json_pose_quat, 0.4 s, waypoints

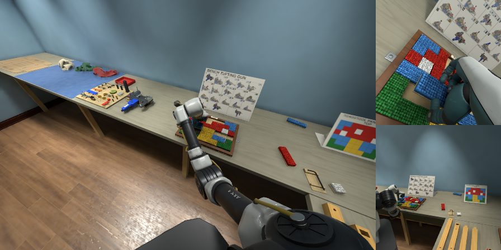R 594 -352 80, 0 0 -100, 61 -79 0, 21, tips 17 21 107, 17 70 108, 6 45 63, -10 42 56, -22 42 51. Base. Head -26 38. Camera 124 -41 600, 64 -34 -69, -43 -90 5
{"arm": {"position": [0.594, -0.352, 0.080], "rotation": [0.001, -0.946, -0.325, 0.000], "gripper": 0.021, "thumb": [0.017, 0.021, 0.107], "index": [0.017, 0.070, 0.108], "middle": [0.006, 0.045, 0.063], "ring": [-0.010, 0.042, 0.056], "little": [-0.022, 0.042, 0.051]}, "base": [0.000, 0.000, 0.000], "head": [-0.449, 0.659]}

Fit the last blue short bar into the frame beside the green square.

{"arm": {"position": [0.595, -0.343, 0.071], "rotation": [-0.002, -0.940, -0.342, -0.002], "gripper": 0.006, "thumb": [0.017, 0.027, 0.105], "index": [0.018, 0.062, 0.106], "middle": [0.006, 0.045, 0.062], "ring": [-0.011, 0.042, 0.057], "little": [-0.021, 0.042, 0.051]}}
